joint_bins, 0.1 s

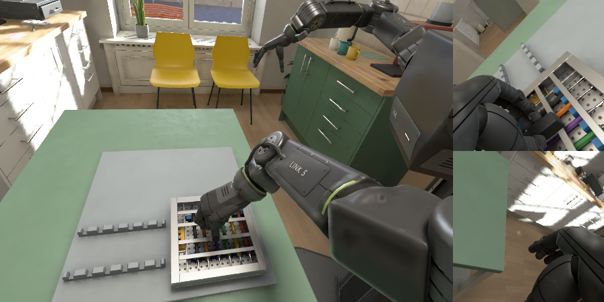R joints 128 75 -123 124 71 -64 53, 484 -300 213, 0 0 -100, 100 0 0, 81, tips 13 -10 103, 18 89 104, 3 90 105, -11 90 102, -24 88 86. L joints 103 63 -128 128 39 -75 108, 462 288 65, 1 3 -100, -87 -50 -2, 13, tips 13 -25 104, 21 -51 105, 6 -52 105, -9 -36 47, -19 -35 42. Torso joints 763. Base. Camera 383 572 481, 19 -77 -61, -94 -31 9

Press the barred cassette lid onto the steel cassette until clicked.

128 128 128 128 128 128 128 255 128 128 128 128 128 128 128 128 128 128 128 128 128 128 128 135 130 131 137 136 120 127 93 128 132 128 128 123 128 128 123 128 128 129 130 128 128 129 128 128 128 128
